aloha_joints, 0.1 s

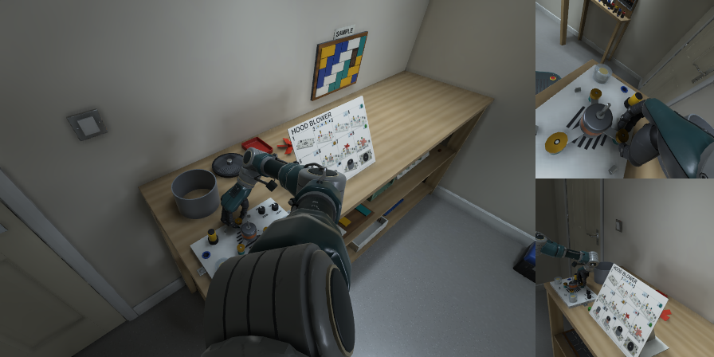R joints -28 59 25 50 109 -79 -104, 226 -614 925, -5 5 -100, 72 70 0, 21, tips 6 29 123, 25 63 124, 6 65 124, -10 39 59, -22 40 53. Torso joints 901. Base. Head -83 43. Camera 60 -91 1628, 9 -72 -68, -99 -12 0
[-0.481, 1.031, 0.443, 0.870, 1.905, -1.379, -1.821, 0.21, 0.006, 0.029, 0.123, 0.025, 0.063, 0.124, 0.006, 0.065, 0.124, -0.010, 0.039, 0.059, -0.022, 0.040, 0.053, 0.901, 0.000, 0.000, 0.000, -1.449, 0.747]

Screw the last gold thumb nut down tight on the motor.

[-0.161, 1.084, 0.186, 0.626, 1.807, -1.616, -2.172, 0.21, 0.007, 0.029, 0.123, 0.025, 0.062, 0.124, 0.006, 0.064, 0.124, -0.010, 0.039, 0.059, -0.022, 0.039, 0.053, 0.901, 0.000, 0.000, 0.000, -1.448, 0.747]
